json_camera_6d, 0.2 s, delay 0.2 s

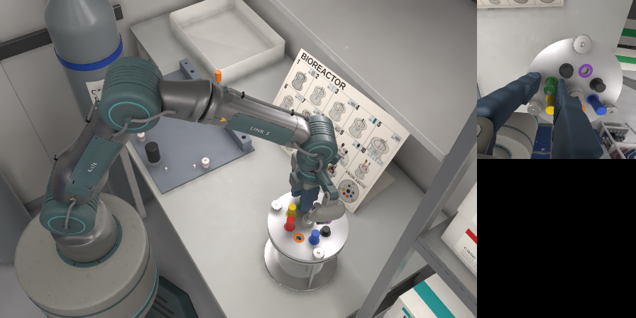R 163 111 1177, 1 61 79, 35 74 -57, 28. Base. Camera 1223, 0 -60 -80
{"arm": {"position": [0.163, 0.111, 1.177], "rotation": [0.937, -0.282, 0.204, 0.348, 0.743, -0.572], "gripper": 0.028}, "base": [0.000, 0.000, 0.000]}

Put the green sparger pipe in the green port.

{"arm": {"position": [0.162, 0.093, 1.156], "rotation": [0.937, -0.283, 0.203, 0.348, 0.745, -0.570], "gripper": 0.028}, "base": [0.000, 0.000, 0.000]}
